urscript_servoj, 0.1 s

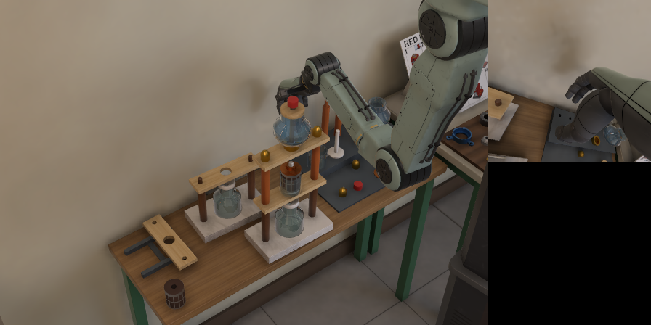R joints 19 6 97 -2 -69 7, 590 -155 257, -3 5 -100, 91 -42 -5, 65, tips 20 14 149, 31 98 150, 9 98 150, -13 49 80. Torso joints 838. Base. Camera -410 994 1509, 53 -51 -68, -71 -71 -2
servoj([0.3247, 0.0991, 1.6978, -0.0343, -1.1995, 0.1233])
rq_move(111)
set_thumb([0.020, 0.014, 0.149])
set_index([0.031, 0.098, 0.150])
set_middle([0.009, 0.098, 0.150])
set_ring([-0.013, 0.049, 0.080])
set_torso([0.838])
set_base([0.000, 0.000, 0.0000])

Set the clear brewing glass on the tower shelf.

servoj([0.3918, 0.0995, 1.5765, -0.0244, -1.0653, 0.0801])
set_thumb([0.019, 0.014, 0.148])
